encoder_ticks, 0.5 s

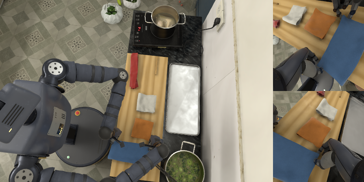R joints 73 9 -92 49 97 -72 -44, 571 -45 788, -21 -38 -90, 5 92 -40, 7, tips 15 31 124, 15 63 125, 6 44 74, -10 40 66, -21 40 58. L joints 64 16 -98 113 54 -90 161, 351 -37 787, -18 -48 -86, -46 -73 51, 7, tips 15 -31 124, 15 -63 126, 6 -43 74, -10 -40 66, -21 -39 60. Torso joints 681. Base. Camera 484 -89 2007, -2 31 -95, 99 11 1
2879,2146,996,2608,3150,1228,1550,7,15,31,124,15,63,125,6,44,74,-10,40,66,-21,40,58,2774,2228,930,3329,2658,1019,3881,7,15,-31,124,15,-63,126,6,-43,74,-10,-40,66,-21,-39,60,681,0,0,2048

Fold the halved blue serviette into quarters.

2873,2137,1017,2596,3165,1233,1561,8,15,31,124,15,63,125,6,44,74,-10,40,66,-21,39,60,2789,2244,918,3348,2651,1008,3853,7,15,-31,124,16,-63,125,6,-43,74,-10,-40,66,-21,-39,60,681,0,0,2048
